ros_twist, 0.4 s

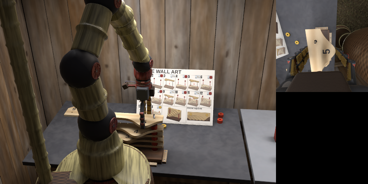R 370 -161 207, -1 0 -100, -98 18 1, 99. Camera -888 -145 1015, 88 1 -47, -2 -100 -4

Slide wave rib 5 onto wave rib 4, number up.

twist: {linear: {x: 0.001, y: -0.001, z: -0.054}, angular: {x: -0.01, y: 0.00, z: 0.00}}
gripper: {position: 0.116}
